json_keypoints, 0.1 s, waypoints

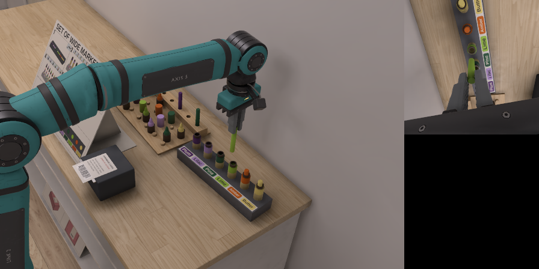R 714 -48 212, 0 0 -100, -100 -8 0, 12. Base. Camera 61 -710 971, 48 59 -65, 80 -60 5
{"arm": {"points": [713.9, -48.7, 332.0, 729.9, -46.8, 212.0, 698.2, -49.5, 211.9]}, "base": [0.0, 0.0, 0.000]}

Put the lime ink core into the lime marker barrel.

{"arm": {"points": [711.8, -62.0, 319.7, 726.8, -61.1, 199.7, 697.0, -63.6, 199.7]}, "base": [-0.2, 0.0, 0.000]}
